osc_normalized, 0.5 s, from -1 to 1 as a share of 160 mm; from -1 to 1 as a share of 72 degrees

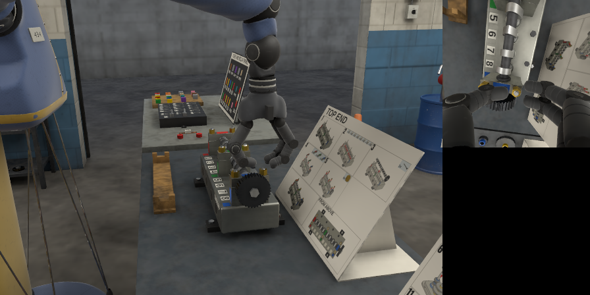R 750 -471 175, 1 0 -100, 99 17 1, 26, tips 0 -25 159, 15 23 160, -15 24 160. Base. Camera 561 -1335 513, 10 94 -31, 99 -11 -2

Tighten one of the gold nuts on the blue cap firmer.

[-0.010, -0.007, -0.073, 0.002, 0.001, -0.029, 0.66, 0.000, 0.000, 0.000, 0.000, 0.000, 0.000, 0.000, 0.000, 0.000, 0.000, 0.000, 0.000]
